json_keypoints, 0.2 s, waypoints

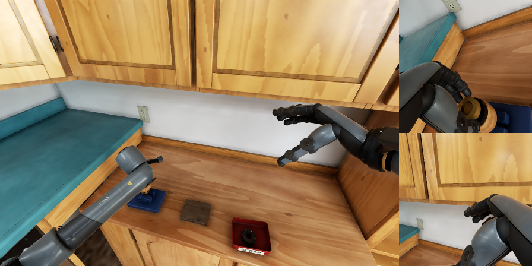R 478 -46 514, 19 75 -64, 92 9 38, 96, tips 17 -13 122, 29 106 123, 6 107 125, -18 107 121. L 540 420 159, 1 -1 -100, -70 -71 0, 38, tips 17 -19 124, 26 -74 125, 6 -74 125, -13 -40 66. Base. Camera 134 28 723, 79 26 -55, 31 -95 0
{"right": {"points": [455.1, -135.4, 590.6, 424.8, -51.0, 492.0, 531.5, -40.6, 536.3], "thumb": [16.8, -12.7, 121.9], "index": [29.1, 106.0, 123.5], "middle": [5.6, 107.0, 124.6], "ring": [-18.0, 106.8, 121.1]}, "left": {"points": [538.6, 421.2, 278.8, 519.4, 399.1, 158.8, 560.4, 440.6, 158.8], "thumb": [16.6, -19.1, 124.0], "index": [26.0, -73.9, 125.0], "middle": [5.6, -74.1, 124.6], "ring": [-13.1, -40.2, 66.0]}, "base": [0.0, 0.0, 0.000]}

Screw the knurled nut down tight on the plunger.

{"right": {"points": [455.4, -135.1, 590.4, 425.2, -50.8, 491.8, 531.9, -40.4, 536.2]}, "left": {"points": [538.9, 420.5, 279.6, 533.8, 402.8, 159.6, 545.8, 438.7, 159.7], "thumb": [16.6, -25.2, 123.9], "index": [25.0, -67.8, 125.1], "middle": [5.6, -69.6, 124.5], "ring": [-13.3, -40.2, 66.4]}}
